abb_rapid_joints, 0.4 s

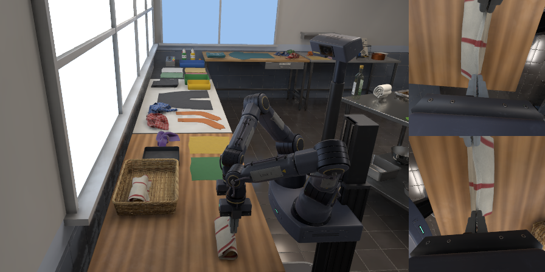R joints -41 56 10 77 -24 65 -28, 409 154 106, 0 -1 -100, 100 0 0, 2. L joints 51 27 56 108 -48 65 -64, 414 294 109, 0 0 -100, -100 0 0, 2. Torso joints 491. Base. Camera 613 1289 905, -8 -92 -39, -100 7 2
T_ROB_R: MoveAbsJ [-40.9,55.9,10.0,77.3,-24.4,64.9,-28.3], vmax, fine, tool0;
T_ROB_R: g_MoveTo 1.8;
T_ROB_L: MoveAbsJ [50.9,27.3,55.6,108.5,-48.0,65.5,-63.6], vmax, fine, tool0;
T_ROB_L: g_MoveTo 1.8;
Set_torso [491.3];
Set_base [0.0,0.0,0.0];

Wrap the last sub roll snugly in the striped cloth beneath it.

T_ROB_R: MoveAbsJ [-42.5,55.9,9.6,83.7,-25.0,59.1,-24.6], vmax, fine, tool0;
T_ROB_R: g_MoveTo 1.7;
T_ROB_L: MoveAbsJ [53.8,25.9,54.3,115.6,-49.7,59.3,-62.0], vmax, fine, tool0;
T_ROB_L: g_MoveTo 1.2;
